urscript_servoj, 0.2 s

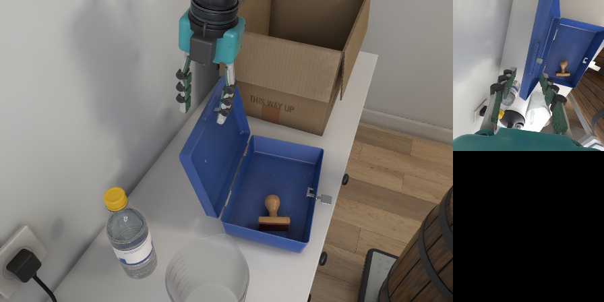R joints -109 31 93 -2 82 102, -31 681 1048, -2 14 -99, 12 -98 -14, 54. Camera -450 448 1436, 63 29 -72, 41 -91 -1
servoj([-1.9043, 0.5397, 1.6199, -0.0276, 1.4320, 1.7828])
rq_move(137)

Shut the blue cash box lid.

servoj([-1.9043, 0.5411, 1.6379, -0.0275, 1.4316, 1.7830])
